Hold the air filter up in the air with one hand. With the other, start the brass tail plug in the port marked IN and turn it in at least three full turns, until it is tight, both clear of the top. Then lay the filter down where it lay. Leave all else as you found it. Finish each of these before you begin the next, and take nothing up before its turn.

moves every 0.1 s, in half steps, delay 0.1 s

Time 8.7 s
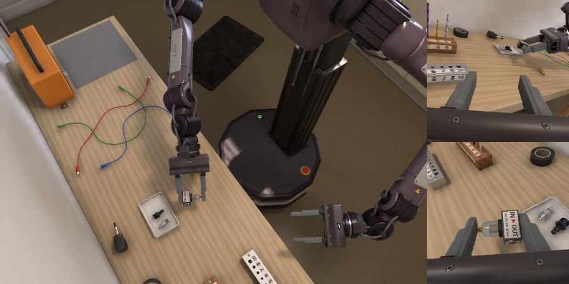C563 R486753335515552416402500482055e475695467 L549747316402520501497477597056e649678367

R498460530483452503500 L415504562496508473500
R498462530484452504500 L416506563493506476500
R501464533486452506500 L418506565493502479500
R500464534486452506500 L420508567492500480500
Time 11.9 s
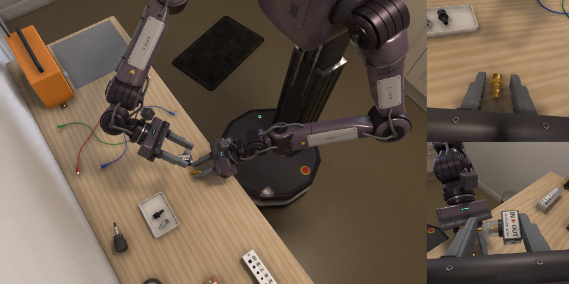C563 R484729357587540472481475405055e474665444 L485768362418554482479500598032e617713376

L497504503
L499502501
hold
hold
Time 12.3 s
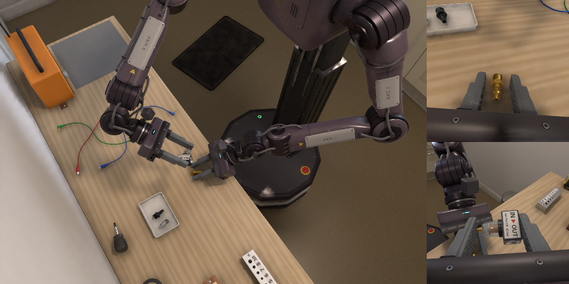C563 R484729357587540472481475405055e474665444 L485769362418555482479500598032e617713376

hold
L500498503500500500468
hold
hold
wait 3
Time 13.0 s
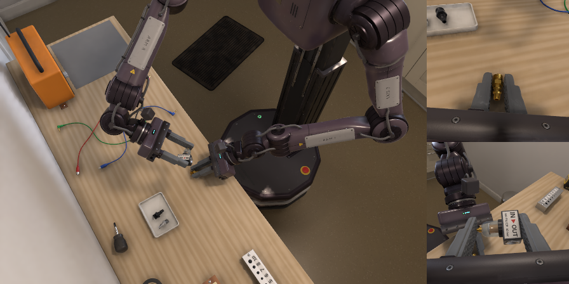C563 R484729357587540472481475405055e474665444 L485769362418555482479500598015e617713376

hold
hold
L501492501
L501484501
L506472500501500501500
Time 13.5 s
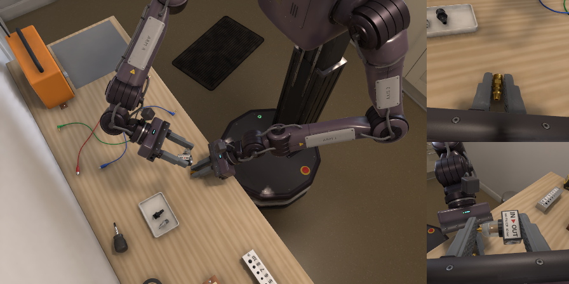C563 R484729357587540472481475405055e474665444 L485768362418555482479500598015e617713376

L513458496506504506500
L524446487511510511500e534472475
L538440479520516517500
L545434475528522514500
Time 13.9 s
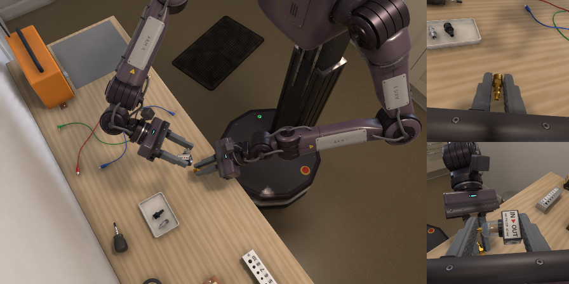C563 R484729357587540472481475405055e474665444 L490757358413549493486490598015e625706370

R503498506 L543426475534524506500
L533422479535524493500
L521422485534522483500
L510424490534518475500
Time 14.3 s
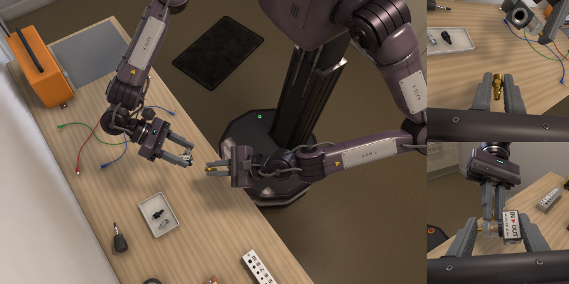C563 R485729357587540472481475405055e474665444 L497740353416550520502465593015e629692355

L503428494534514469500
L497434494530510468500
L490446499524506470500
L480464503516504479500
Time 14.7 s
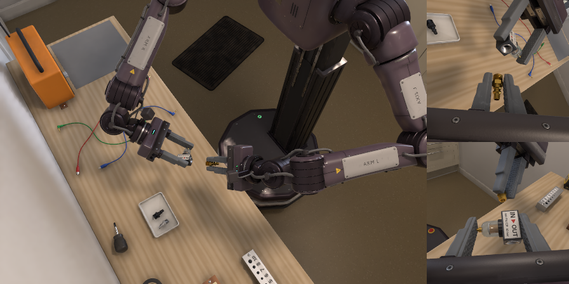C563 R484729357587540472481475405055e474665444 L497727352431560539498444583015e617687343

L472484505507502487500
L472496508
L479500507501500499500
L490500504
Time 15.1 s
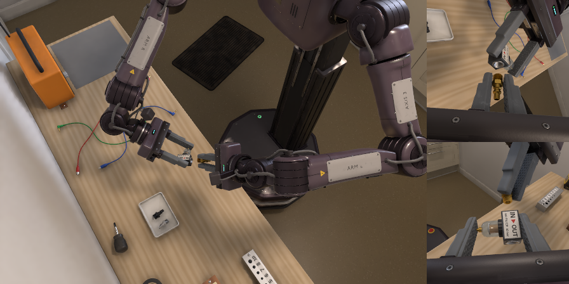C563 R484729357587540472481475405055e473665444 L491725352435563542495441581015e608689341

L497498503
hold
hold
L496500504
L493500504499502501500
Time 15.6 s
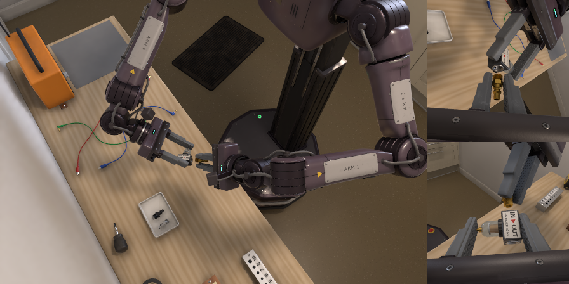C563 R484729357587540472481475405055e473665444 L490725352435563542495441580015e607689341

L491502503
L491502503
L493500504
L496498504
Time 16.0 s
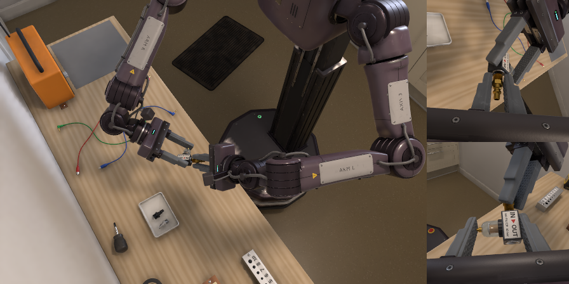C563 R484729357587540472481475405055e473665444 L488726352435563543496441581015e605690341

L499500504
L499500504
L496500504
L496498504497502500500
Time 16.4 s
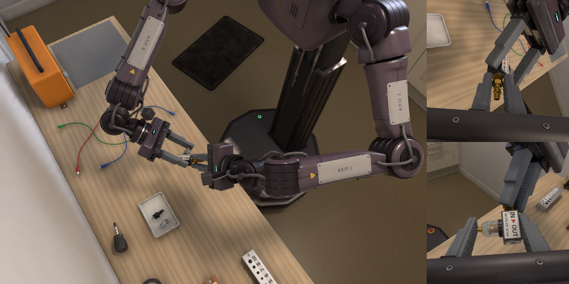C563 R484729357587540472481475405055e473665444 L487726353435563543496441581015e604690341

L499498504484504501500
L500498503472506503500
L501498504466508505500
L501498504466508505500
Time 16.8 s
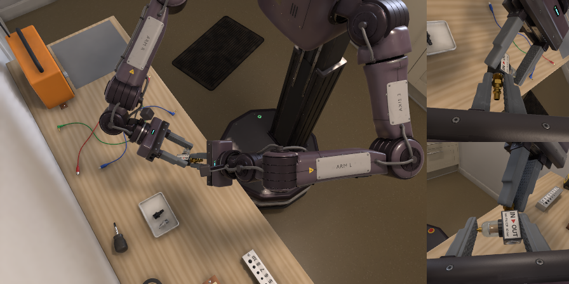C563 R484729357587540472481475405055e473665444 L487726353435568534501457590015e605689340

L500498503466508505500
L499498504466508505500e494502500
L499498504467508504500
L499498504467508504500
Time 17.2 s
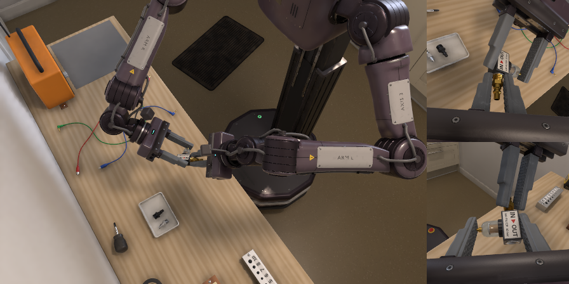C563 R484729357587540472481475405055e473665444 L487726353435573520508481598015e606688339

L500498503466508505500
L500498503466510505500
L500498503466510505500
L499498504466508505500
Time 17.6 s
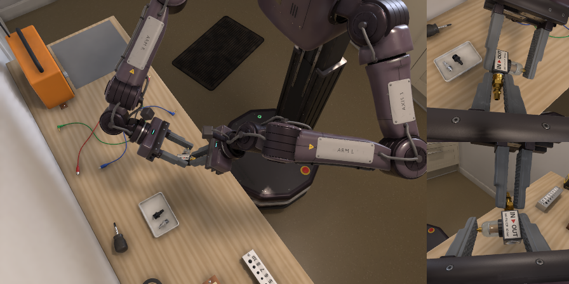C563 R484729357587540471481475405055e473665444 L487726353433574505516508598015e607687339

L500498506467508504500
L500498503467508504500
L500500503466510505500
L499500504466510505500
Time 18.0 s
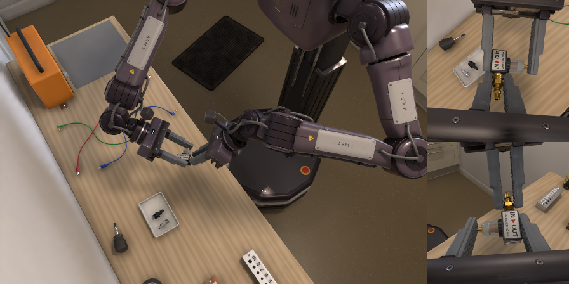C563 R484729357587540472481475405055e473665444 L487726353430571490521534592015e609686339

L499498504469508505500
L500498506470508504500
L503498503480506503500
L506498503
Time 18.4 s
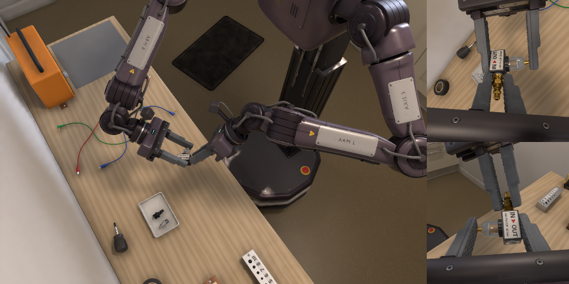C563 R484729357587540472481475405055e473665444 L487726353428566479525553581015e612685340

L506498503
L506496503
hold
hold
